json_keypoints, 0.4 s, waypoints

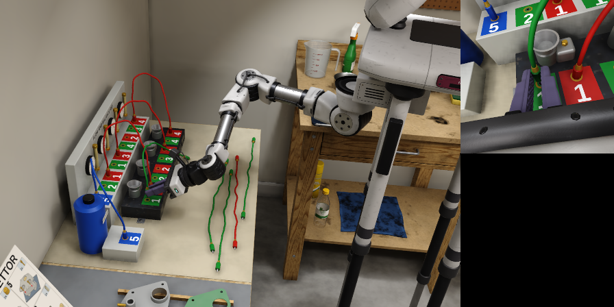R 782 317 83, 83 22 -51, 25 -97 0, 12. Base. Camera 166 1473 1087, 25 -80 -55, -94 -33 5
{"arm": {"points": [681.8, 290.9, 143.9, 777.8, 332.6, 83.0, 785.9, 301.8, 83.0]}, "base": [0.0, 0.0, 0.000]}

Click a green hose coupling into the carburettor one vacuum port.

{"arm": {"points": [684.1, 290.4, 143.6, 781.5, 326.3, 82.6, 786.6, 306.9, 82.6]}, "base": [0.2, 0.0, 0.000]}
